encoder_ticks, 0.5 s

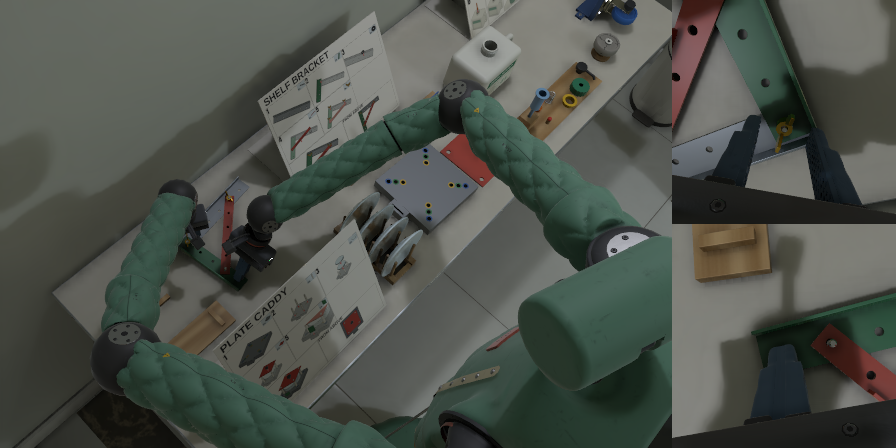R joints 67 27 -106 88 87 -40 141, 716 42 21, -5 47 -88, 99 11 0, 0. L joints 76 20 -112 69 86 -60 25, 874 71 34, 0 -1 -100, 47 88 -1, 40. Torso joints 894. Base. Camera 202 462 1649, 24 -38 -89, -72 -69 10
2814,2357,840,3052,3040,1594,3652,0,2908,2274,776,2830,3026,1366,2329,40,894,0,0,2048

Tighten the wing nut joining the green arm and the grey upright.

2813,2355,839,3050,3039,1594,3651,0,2908,2275,776,2830,3023,1367,3059,40,894,0,0,2048
